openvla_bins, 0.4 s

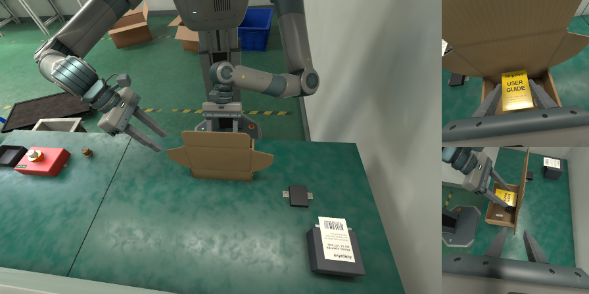R -189 -20 623, 54 54 65, -11 81 -58, 46. L 6 8 728, 1 95 31, -99 -4 14, 73. Base. Camera 1521, -8 -58 -81

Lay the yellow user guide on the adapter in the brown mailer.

128 128 128 128 128 128 92 127 128 128 128 128 128 141 128 128 128
